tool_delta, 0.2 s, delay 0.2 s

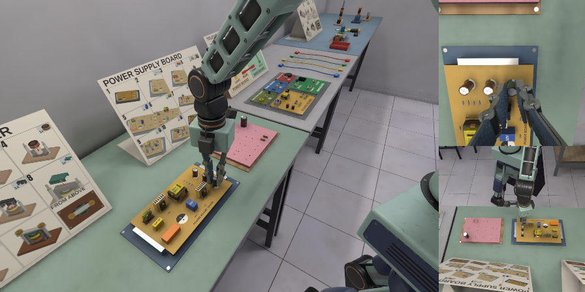R -27 471 443, 0 100 0, 94 0 -33, 14. Base. Camera 528, -2 63 78, 100 3 0

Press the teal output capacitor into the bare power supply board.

R500500508500500500486 B500500500
